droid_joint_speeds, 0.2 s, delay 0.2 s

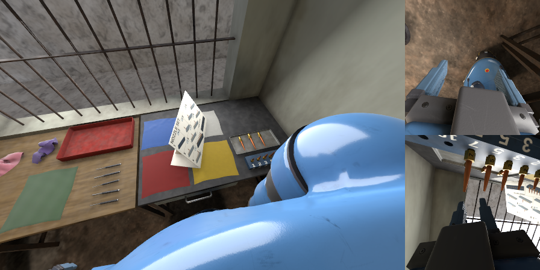R joints 98 4 93 71 -96 74, 238 -607 976, 94 -6 -33, -6 94 -35, 28. L joints 73 0 108 0 -108 -28, 179 550 883, 0 0 -100, 71 -71 0, 94. Torso joints 745. Base. Head -25 54. Camera 96 -30 1661, 53 -24 -81, -41 -91 0

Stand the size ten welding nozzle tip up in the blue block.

[-0.19, 0.05, 0.18, -0.24, -0.18, -0.38, 0.70, 0.00, 0.00, 0.00, 0.00, 0.00, 0.00, 0.00, 0.000, 0.000, 0.000, 0.00, 0.00, 0.00]
